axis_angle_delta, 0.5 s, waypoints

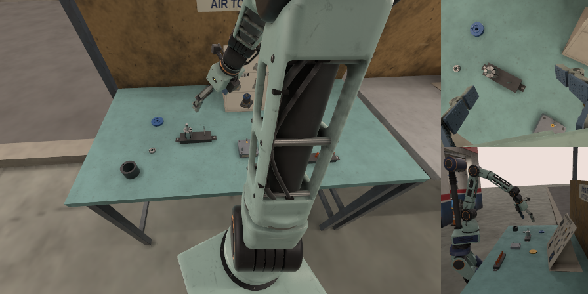R 520 -110 193, 43 18 -88, 35 -94 -3, 138. Camera -11 102 624, 57 -27 -78, -43 -90 0

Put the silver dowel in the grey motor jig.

position: 1.2 3.4 -1.5; rotation: -0.52 0.40 0.76 4.3
